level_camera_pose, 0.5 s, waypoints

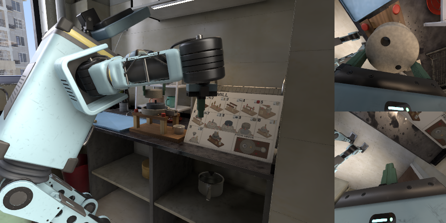R 134 162 773, 1 100 0, 99 -1 12, 0. L -77 124 1184, 0 100 0, 96 0 28, 107. Base. Camera 363, 0 19 98, 100 -1 0
R534541443501600500599499512000 L481531546500600500596500528107 B500500500

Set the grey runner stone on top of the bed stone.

R533540443501600500599499512000 L485530541500600501596500528097
